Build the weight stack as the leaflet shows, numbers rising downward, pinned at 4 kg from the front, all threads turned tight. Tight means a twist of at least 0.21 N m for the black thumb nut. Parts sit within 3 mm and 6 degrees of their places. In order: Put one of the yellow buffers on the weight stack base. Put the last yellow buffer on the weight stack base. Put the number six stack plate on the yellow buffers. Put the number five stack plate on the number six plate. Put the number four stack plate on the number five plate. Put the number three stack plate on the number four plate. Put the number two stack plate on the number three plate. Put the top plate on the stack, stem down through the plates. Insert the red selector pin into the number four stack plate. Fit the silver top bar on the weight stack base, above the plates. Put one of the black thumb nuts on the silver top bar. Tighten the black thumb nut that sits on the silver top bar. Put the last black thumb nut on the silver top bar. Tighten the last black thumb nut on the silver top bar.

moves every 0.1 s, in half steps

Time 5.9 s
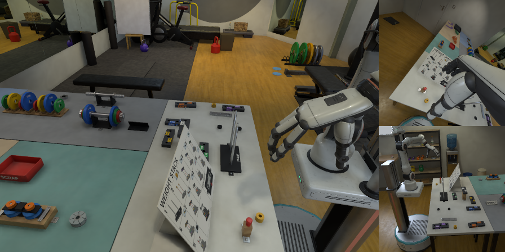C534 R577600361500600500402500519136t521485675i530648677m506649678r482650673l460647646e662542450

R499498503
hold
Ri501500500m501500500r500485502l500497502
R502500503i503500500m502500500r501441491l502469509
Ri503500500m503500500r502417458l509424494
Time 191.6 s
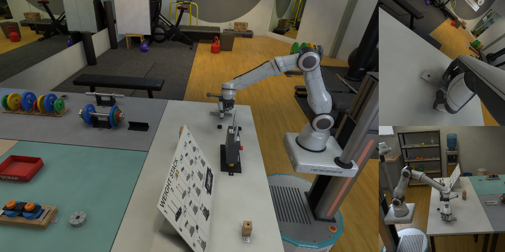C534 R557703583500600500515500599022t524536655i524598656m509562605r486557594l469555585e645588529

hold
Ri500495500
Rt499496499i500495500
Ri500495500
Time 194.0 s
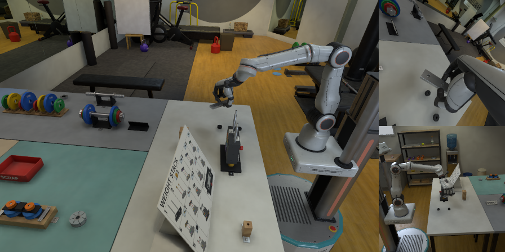C534 R549657536502600501444500583014t524542654i525589656m509564589r486561579l469559572e672579520

R497438410493462504500
R500440410495462503500
R500442408495462503500
R501444409494462501500
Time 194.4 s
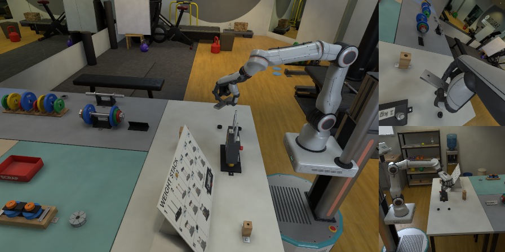C534 R548644515500600499423501564014t524542654i525589656m509564589r486561579l469559572e679578519

R503444408496462500500
R505448407497462502500
R507454408498462501500
R508454410498462501500
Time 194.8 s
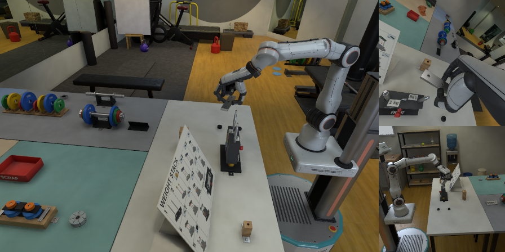C534 R550633495500600499408501538014t524542654i525589656m509564589r486561579l469559572e681578519

R510458409498464501500
R511470415500466500500
R512482424500468500500
R510500448498478501500
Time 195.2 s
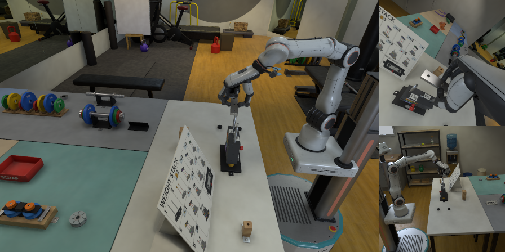C534 R552628479500600501401500517014t524542654i525589656m509564589r486561579l469559572e680578518

R506514474498488501500
R502514492
hold
hold
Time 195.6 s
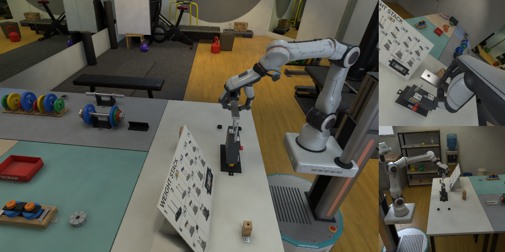C534 R552630475500600501401500511014t524542654i525589656m509564589r486561579l469559572e680578518

hold
R501498502498500501500
hold
R504502502
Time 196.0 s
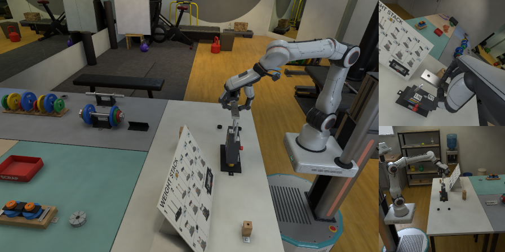C534 R552630475499600500401499511014t524542654i525589656m509564589r486561579l469559572e680578518

R508508502
R514516501498500501500
R522522502
R520524502
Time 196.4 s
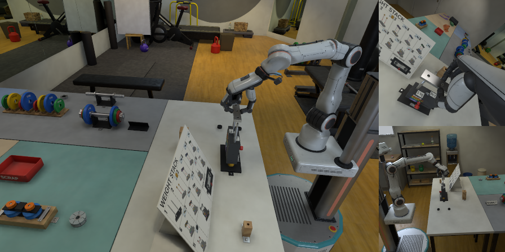C534 R555635475499600499401499511014t524542654i525589656m509564589r486561579l469559572e683578520

R513518502
R505510501
hold
hold
hold
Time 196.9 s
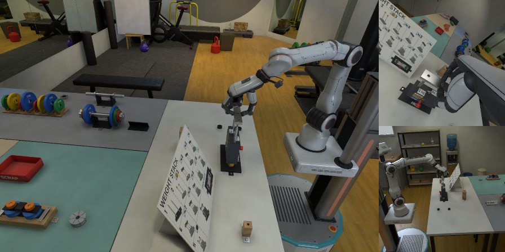C534 R556637475499600499401499511014t524542654i525589656m509564589r486561579l469559572e685578520

hold
hold
hold
R502498503
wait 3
R503502501
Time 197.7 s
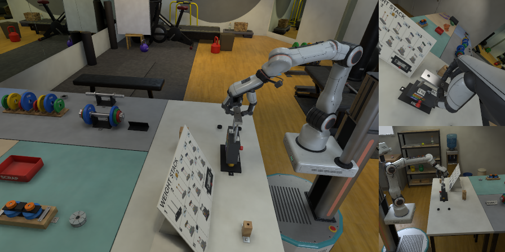C534 R556637475499600499401499511014t524542654i525589656m509564589r486561579l469559572e685578520

R502508499
R502510499
R503508501
hold
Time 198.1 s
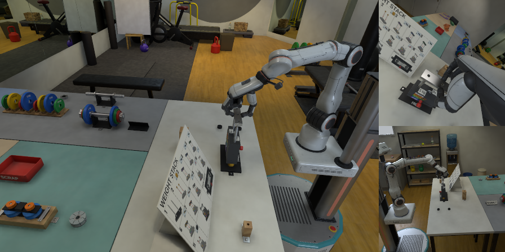C534 R556639474499600499401499511014t524542654i525589656m509564589r486561579l469559572e685578520

R502506503500500500500
hold
hold
R500500500500500500500
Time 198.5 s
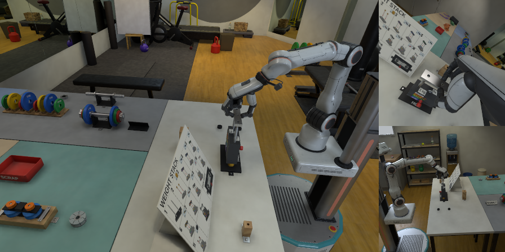C534 R556640475499600499401499511014t524542654i525589656m509564589r486561579l469559572e685578520

R498492501
hold
R500496500
R502496499
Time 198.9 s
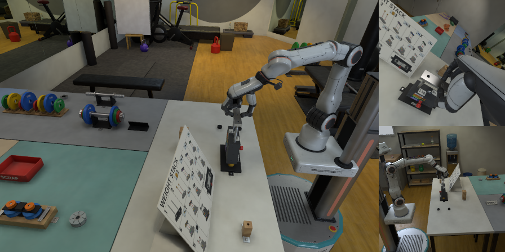C534 R556639475499600499401499511014t523542654i525590656m509564589r486561579l469559572e684578520

R503496498
R504498500
R504498500
R504498500
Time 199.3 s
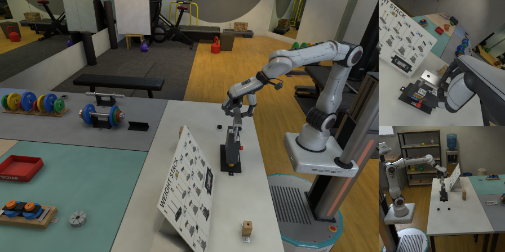C534 R556639474498600499401499511014t523542654i525590656m509564589r486561579l469559572e685578520

R505498501
R504498502
hold
R502498503
R500498504
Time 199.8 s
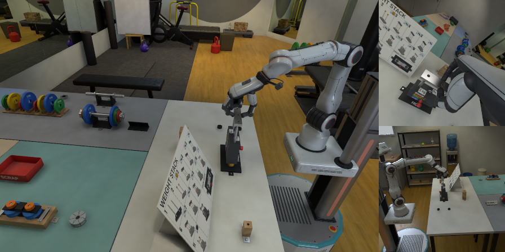C534 R557639475499600499401499511014t524542654i525590656m509564589r486561579l469559572e685578520

hold
R499498503
hold
R498496501
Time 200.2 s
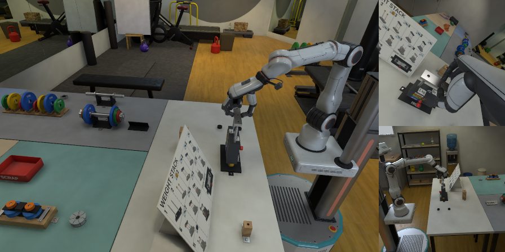C534 R556639475499600499401499511014t524542654i525590656m509564589r486561579l469559572e685578520

hold
R500498500
R502498499
R502498499
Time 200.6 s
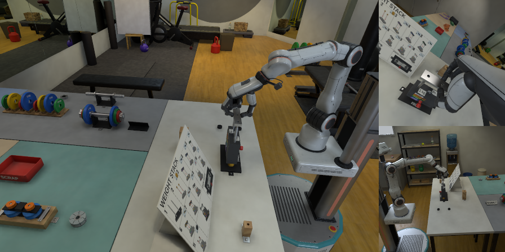C534 R556639475499600499401499511014t524542654i525590656m509564589r486561579l469559572e684578520

R503500501
hold
R503500501
R503500501
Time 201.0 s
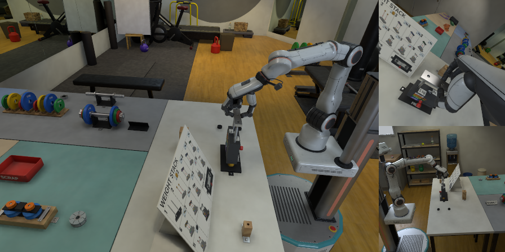C534 R556639475499600499401499511014t523542654i525590656m509564589r486561579l469559572e685578520

hold
hold
R503502501
R503508501
R501514502t501513494
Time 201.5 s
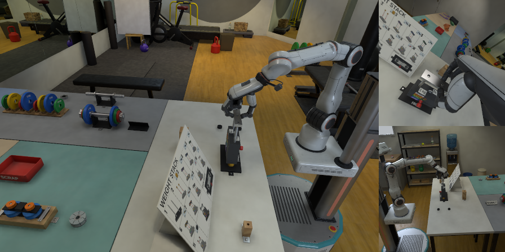C534 R556640475498600499401498511014t523542654i525590656m509564589r486561579l469559572e685578520

R501516502
R501514502
R503508501
R503504501
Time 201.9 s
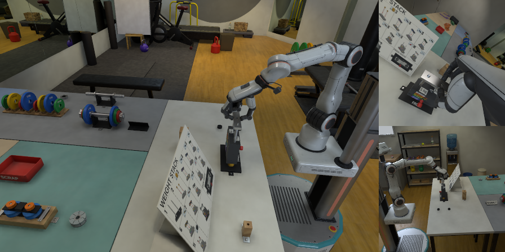C534 R556644475498600499401499511014t523542654i525590656m509564589r486561579l469559572e685578520

hold
hold
hold
R503500501t501511497i502489498m500499501
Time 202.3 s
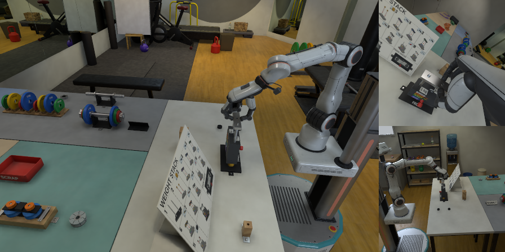C534 R556644475499600499401499511014t523542654i525590656m509564589r486561579l469559572e685578520

Rt502502509i499502512m500494515r500500501
Rt499481521i499527522m498508556r500499502l501499502
Rt494459521i503550518m499555581r500499506l502497504
Rt499451511i509550506m498578567r500497510l502496507
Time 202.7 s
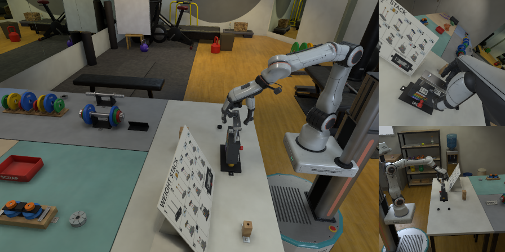C534 R556642474497600499401497511072t520512677i525631680m507581656r486560584l470557576e685578520

Rt501466501i509528498m500574531r500498506l500498506
Rt502482498i506508498m502556514r500500503l500499504
Ri502503499m502520499r500500503l500500502
Rt499496499m502506500l501500503
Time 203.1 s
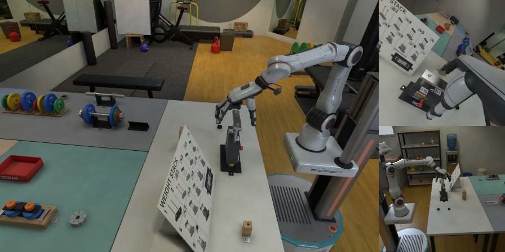C534 R556644474499600499401499511136t522486676i533648677m509649678r486558590l470555581e685578520

Rr500500503
Rr500499502l500500503
Rt500499500r500499502l500500502
hold
hold
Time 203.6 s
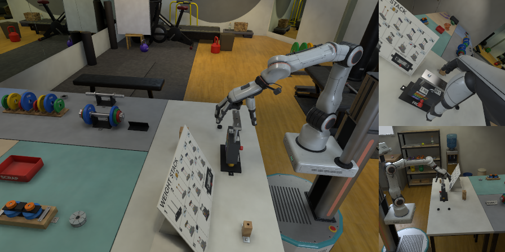C534 R556644474498600499401499511136t521484675i533649677m509649678r486557594l470555585e685578520

R501486502t500504501i500492501m500496500
R501470502t500510502i500486502m500490500
R501450502t500515502i500486501m500488500
R499436507t500512501i500488500m500488500
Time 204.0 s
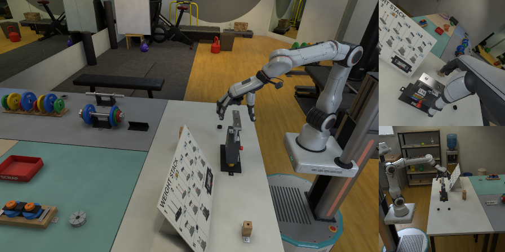C534 R556636474498600499401498511119t521496677i533634678m509638678r486557594l470555585e685578520

R498438533497492499500t500507500i500490500m500488500
R495450565495484496500i500490500m500488500
R493482589494478494500t500502498i500489500m500488500
R494514598496476493500t500508500i500490500m500488500
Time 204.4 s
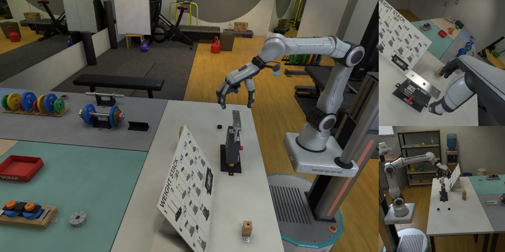C534 R555629489502600496400502498097t522502677i533620678m509622678r486557594l470555585e687578521

R497534596500478496500t500511500i500489500m500488500
R501542591502478496500t500511500i500489500m500488500
R509548589503476498500t500509500i500488500m500488500
R518552584504476500500t500510500i500489500m500488500
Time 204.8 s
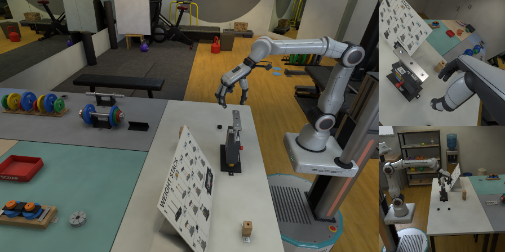C534 R556639509505600498402505480069t522515677i533605678m509606678r486557594l470555585e687578520

R528556581504476502500t500510500i500494500m500495500
R532560576502474503500t500510500i500497500m500496500
R537564573500474504500t500511500
R542564570500474504500t500502499i500498499m500497499
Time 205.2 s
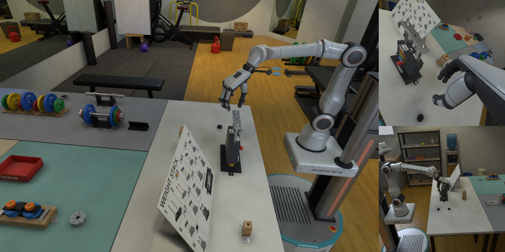C534 R563653526502600499408501461051t522529677i533600678m509601678r486557594l470555585e690578519

R546566568500474504500t500509498i500494498m500494498r500500497l501501498
R543566563499474503500t500504500i501500500m499500500r499500500l501500500
R543572559501476502500t500508499i500498500m500498500r500500499l500500499
R541576555501478502500t500499501i500503501m500503501r500500502l500500501
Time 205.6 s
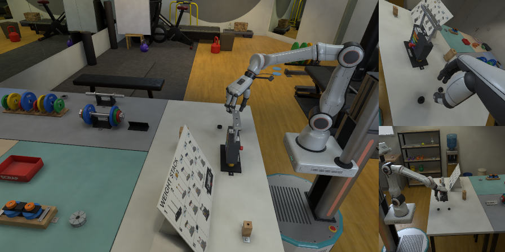C534 R572668539498600498417498445041t522535676i534597678m509598677r486557593l470556584e688578519

R534576543499482503500t500499500l500500501
R525572532500486500500
R513554515502492499500
R506534506
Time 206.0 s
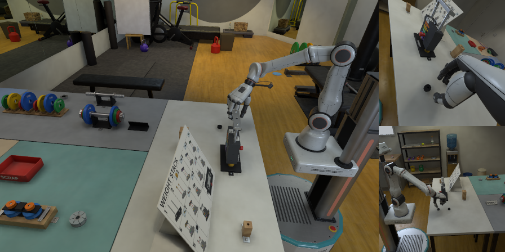C534 R576682545497600497422496437046t522533676i533600678m509600678r486557594l470555585e682578522

hold
R501502502
R500498500
hold
hold
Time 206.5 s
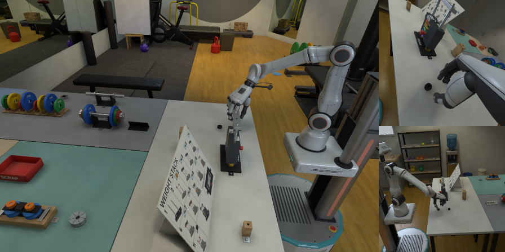C534 R577683545498600498422497437046t522533676i533600678m509600678r486557594l470555585e681578523

hold
R502500499
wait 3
R504506491
R509516483
R515530478500498500500
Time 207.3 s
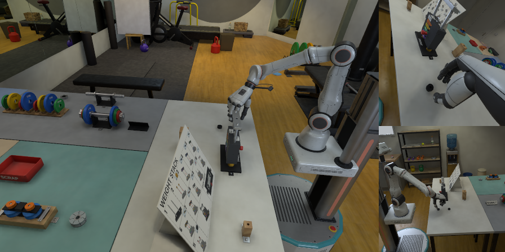C534 R577685543498600498422497437046t522533676i533600678m509600678r486557594l470555585e682578522

R515538478
R509540483
R505536493
R502530499
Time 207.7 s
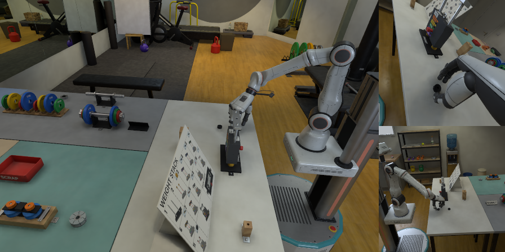C534 R579694540498600498423497437046t522533676i533600678m509600678r486557594l470555585e681578523

R501524502
R502514499
hold
Rt500500501
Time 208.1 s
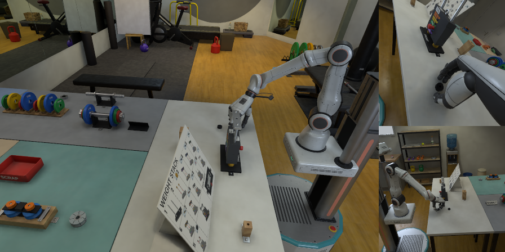C534 R579697540498600498423497437046t521533676i533600678m509600678r486557594l470555585e679578524

hold
Rt500502500i500497500m500497500
Rt500505500i500495500m500495500
Ri500495500m500495500
Rt500505500i500495500m500495500
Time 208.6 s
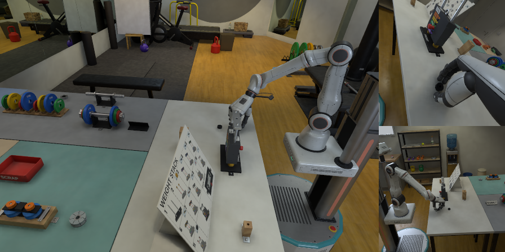C534 R579697540498600498422498437038t521536677i533595678m509595678r486557594l470555585e679578524

Rt500505500i500495500m500495500
Rt500505500i500495500m500495500
Rt500506500i500495500m500495500
Rt500506500i500495500m500495500
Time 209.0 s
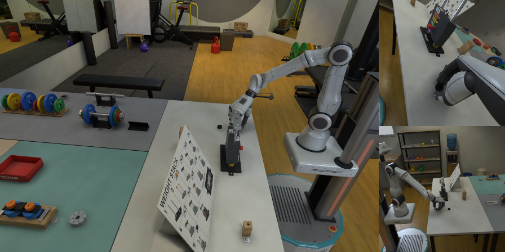C534 R579697540498600498422498437027t521540677i533588678m509588678r486557594l470555585e679578524

Rt500506500i500494500m500495500
Rt500507499i500494500m500495500
Rt500502499i500499500m500495500
Rt500508498i500497499m500498499r500500499l501500499
